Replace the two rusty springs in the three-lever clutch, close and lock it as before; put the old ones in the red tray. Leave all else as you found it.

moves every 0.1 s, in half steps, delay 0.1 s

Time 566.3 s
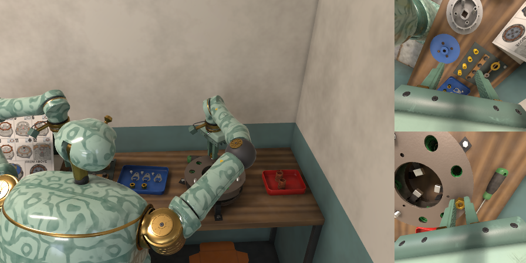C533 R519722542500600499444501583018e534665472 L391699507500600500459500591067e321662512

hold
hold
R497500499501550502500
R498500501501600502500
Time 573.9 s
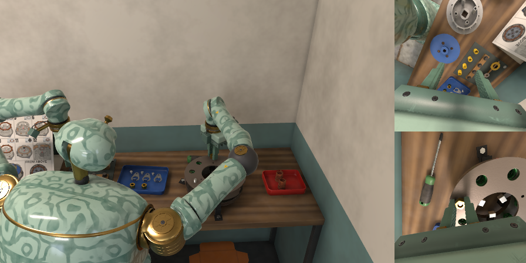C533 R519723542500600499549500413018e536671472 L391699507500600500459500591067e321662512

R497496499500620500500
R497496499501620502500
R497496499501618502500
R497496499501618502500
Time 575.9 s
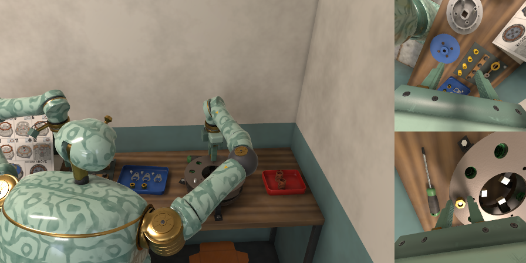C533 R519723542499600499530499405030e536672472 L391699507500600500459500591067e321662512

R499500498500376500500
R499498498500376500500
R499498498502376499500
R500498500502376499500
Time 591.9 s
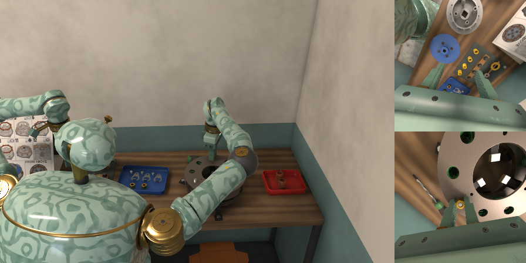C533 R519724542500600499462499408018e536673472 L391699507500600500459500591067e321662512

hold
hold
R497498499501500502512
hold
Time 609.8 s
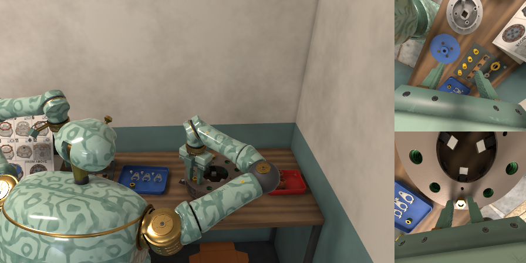C533 R501722507499600498586500449030e549672454 L390699507500600500459500591067e321663512

R499498498503376501500e499484496
R502498499501376502500
R502498499500376500500
R499500498500376500500
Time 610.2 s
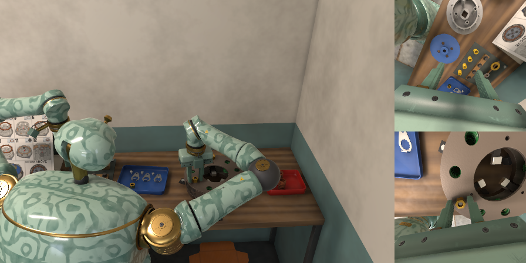C533 R501722507499600498593501536030e548668453 L390699507500600500459500591067e321662512

R499500498500376500500
R499498498500376500500
R499498498501376502500
R500498500501376502500
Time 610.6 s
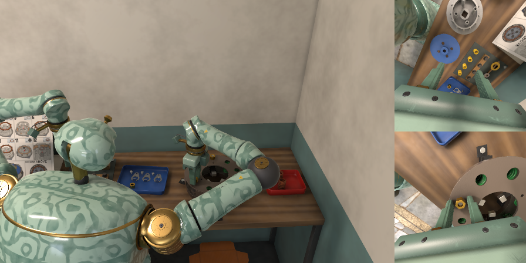C533 R501722507500600498531502595030e548667453 L390699507500600500459500591067e321662512

R500500500500376500500e496482495
R500498500502376499500
R499498498500376500500
R499498498500376500500
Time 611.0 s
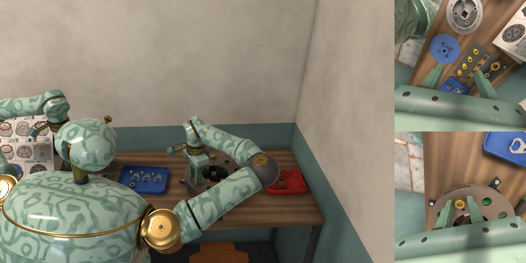C533 R501722507499600499445500583030e547664452 L390699507500600500459500591067e321662512

R500500500500384500500
R500498500500426500500
R499498498500472500500
hold
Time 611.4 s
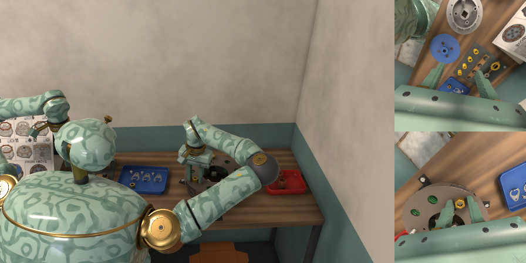C533 R501722507499600499405500532030e547663452 L390699507500600500459500591067e321662512

R499500498500500500500
R500500500500502500470
R500500500500508500500
R500498500500522500500
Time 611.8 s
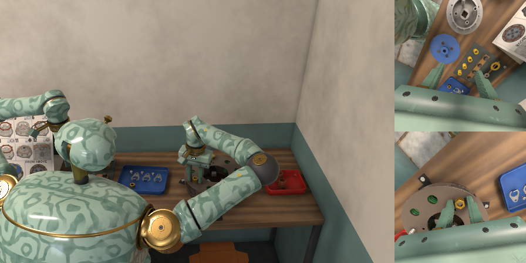C533 R501722507499600499405500532018e547663452 L391699507500600500459500591067e321662512

R499498498500558500500
R497498499500594500500
R497498499500612500500
R497498499500616500500
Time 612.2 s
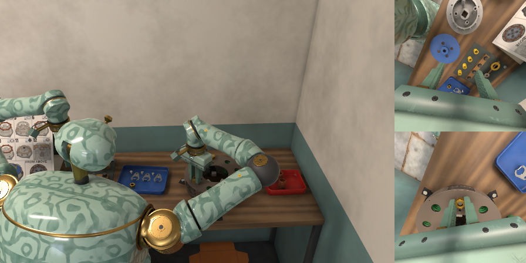C533 R502722507499600499431501573018e547664452 L391699507500600500459500591067e321662512

R497498499500616500500e502504499
R497498499500616500500
R497498499500616500500
R497498499500616500500
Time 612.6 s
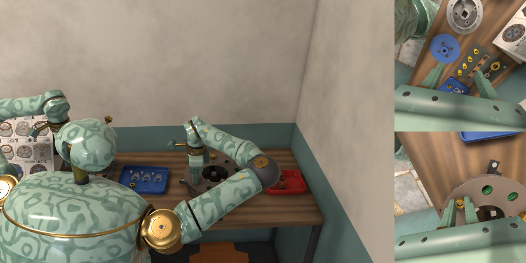C533 R502723507499600499519501598018e548666452 L391699507500600500459500591067e321663512

R497498499500616500500
R498498501500616500500
R498498501500614500500
R498498501500614500500e499506504
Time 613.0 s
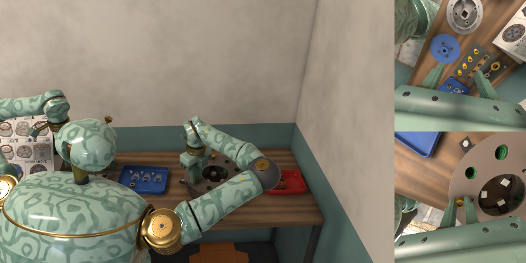C533 R502723507499600499580501561018e548668452 L391699507500600500459500591067e321662512

R498498501500616500500
R498498501500616500500
R498498501498616501500
R498498501498616501500
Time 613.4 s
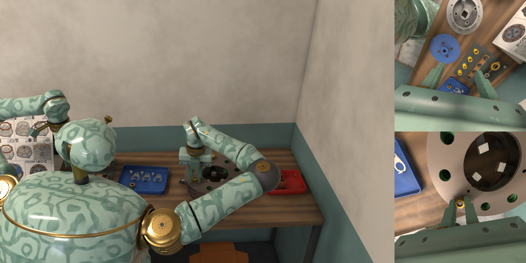C533 R501723507500600499598500482018e549670453 L391699507500600500459500591067e321662512

R498498501500616500500
R498498501500616500500e503510501
R498498501500616500500
R498498501500616500500
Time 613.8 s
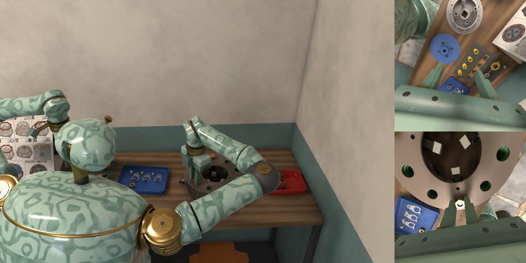C533 R501723507499600499543499410018e549673454 L391699507500600500459500591067e321662512

R498498501500616500500
R500498500500616500500
R500498500500616500500e499510504
R500498500500612500500
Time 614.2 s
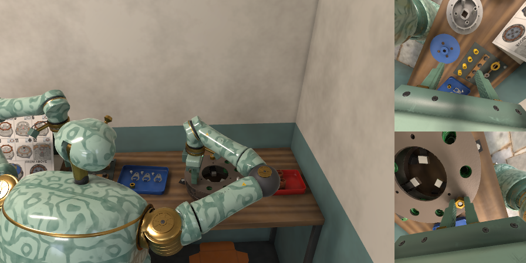C533 R501723507499600499472499404018e550675454 L390699507500600500459500591067e321662512

R498498501500600500500
R497498499498582501512
R497498499500548500500
R499498498500512500500
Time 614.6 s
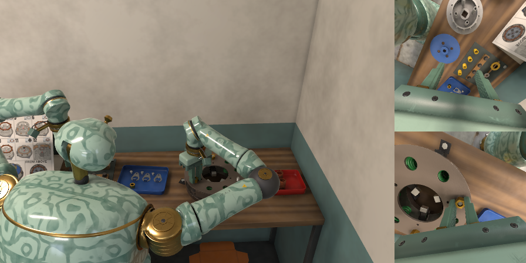C533 R501723507499600499419499442030e550678455 L391699507500600500459500591067e321662512

R499498498500454500500
R500500500500404500500
R500500500500380500500
R499498498500376500500
